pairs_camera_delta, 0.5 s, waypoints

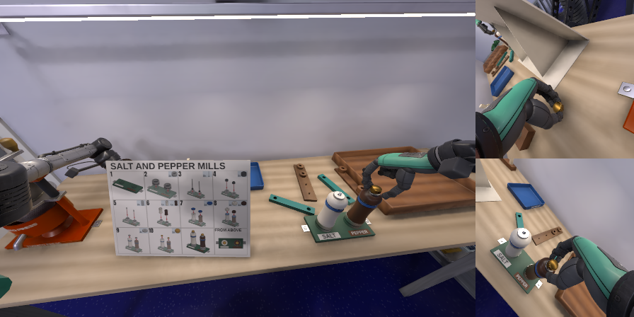R 382 83 433, 3 81 59, -41 -52 74, 27, tips 15 26 124, 23 67 125, 6 68 126, -10 42 59, -21 39 54. L -402 154 629, 2 80 60, -90 -25 35, 16, tips 15 -30 124, 24 -61 125, 6 -59 125, -10 -43 56, -22 -42 51. Base. Camera 510, -2 -80 -60

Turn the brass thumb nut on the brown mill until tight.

R: position x=+0 y=-1 z=+1 rotation rx=-1.8 ry=-49.2 rz=-35.9 grip=+1 thumb thumb_x=+0 thumb_y=+0 thumb_z=+0 index index_x=+0 index_y=+0 index_z=+0 middle middle_x=+1 middle_y=+0 middle_z=-1 ring ring_x=+0 ring_y=-1 ring_z=+7 little little_x=+0 little_y=+0 little_z=+5 | L: position x=+0 y=+0 z=+0 rotation rx=+0.0 ry=+0.0 rz=+0.0 grip=-15 thumb thumb_x=+1 thumb_y=-10 thumb_z=-3 index index_x=-1 index_y=+7 index_z=-2 middle middle_x=+0 middle_y=+3 middle_z=-1 ring ring_x=+0 ring_y=+0 ring_z=+0 little little_x=+0 little_y=+0 little_z=+0 | base forward=+0 left=+0 turn_left=+0.0
